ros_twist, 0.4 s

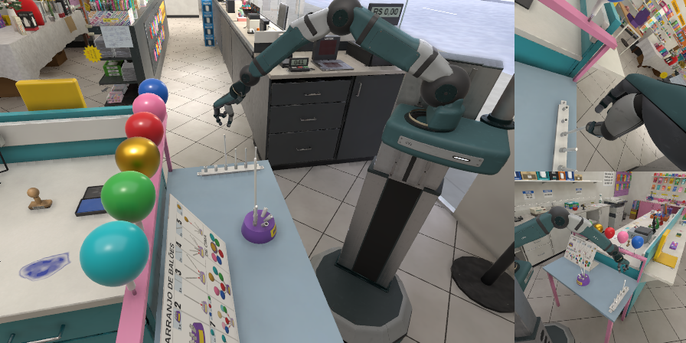R 184 -693 139, -3 2 -100, 19 -98 -2, 11, tips 15 28 124, 15 65 125, 7 44 74. Base. Camera 978 -18 673, -67 -43 -60, -55 83 3

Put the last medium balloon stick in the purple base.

twist: {linear: {x: -0.065, y: -0.052, z: -0.094}, angular: {x: -0.04, y: -0.07, z: -0.18}}
gripper: {position: 0.011}
thumb: {thumb_x: 0.000, thumb_y: 0.000, thumb_z: 0.000}
index: {index_x: 0.000, index_y: 0.000, index_z: 0.000}
middle: {middle_x: 0.000, middle_y: 0.000, middle_z: 0.000}
cmd_vel: {linear: {x: 0.000, y: 0.000}, angular: {z: 0.000}}
